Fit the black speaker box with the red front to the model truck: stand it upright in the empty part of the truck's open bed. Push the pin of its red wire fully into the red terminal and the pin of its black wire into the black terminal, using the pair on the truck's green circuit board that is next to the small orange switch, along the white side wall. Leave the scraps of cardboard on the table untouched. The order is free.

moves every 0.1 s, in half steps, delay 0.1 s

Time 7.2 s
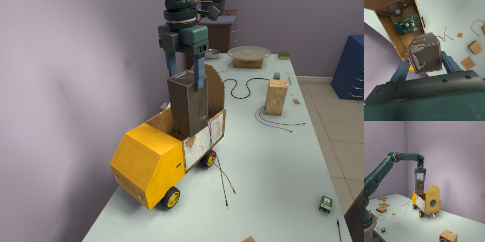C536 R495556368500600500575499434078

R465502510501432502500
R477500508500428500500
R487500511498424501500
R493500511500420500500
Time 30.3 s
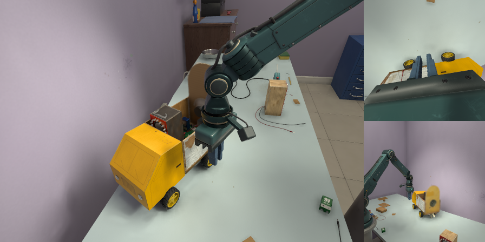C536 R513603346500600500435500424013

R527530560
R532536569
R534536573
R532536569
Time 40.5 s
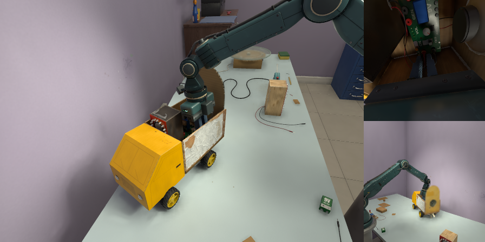C536 R508609383511599490565500576013

R487412498510500511500
R489408487511500513500
R491418474510498511500
R496434470508500510500
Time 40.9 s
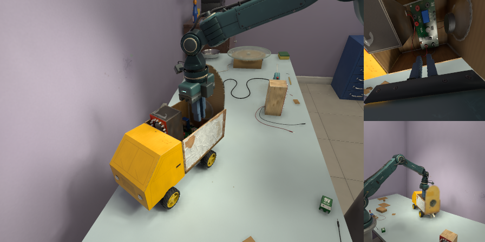C536 R505591382503600497565500576013

R498462477504500505500
hold
hold
hold
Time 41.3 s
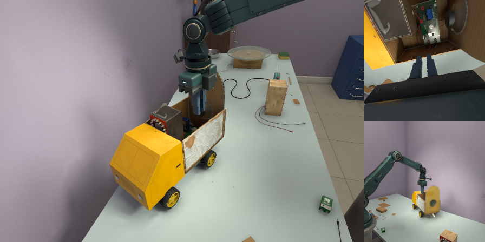C536 R505584378500600500565500576013

R502492482500500500540
R506482462500500500540
R509472440500500500540
R512466430500500500540
R514460417500500500540
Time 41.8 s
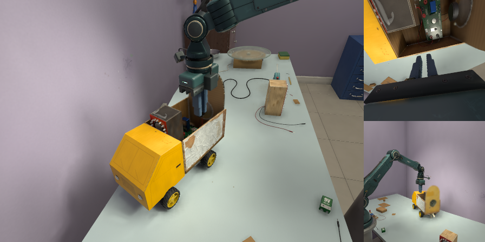C536 R506581371500600500565500576014

R514456413500500500540
R514460419500500500526
R512468432
R509476448
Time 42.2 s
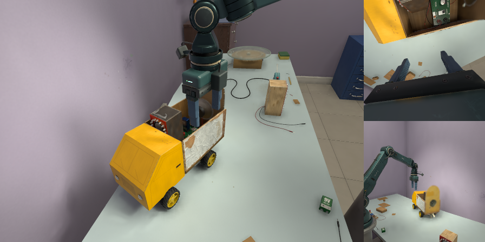C536 R508573355499600500565500576080

R507482464
R502490480
hold
hold
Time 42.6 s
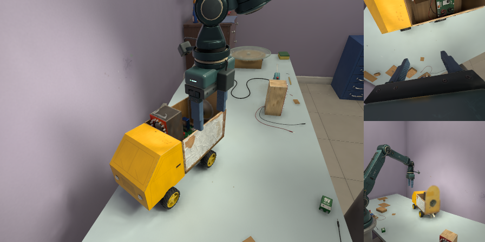C536 R510570347500600500565500576080

hold
hold
hold
hold
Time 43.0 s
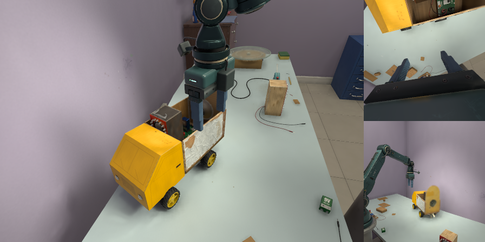C536 R510569347500600500565500576080

hold
hold
hold
hold
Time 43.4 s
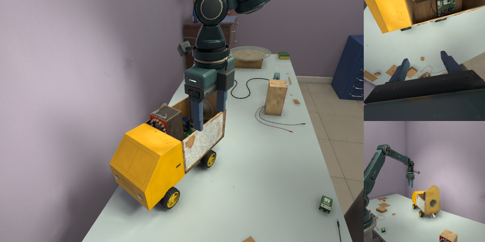C536 R510569347500600500565500576080

done
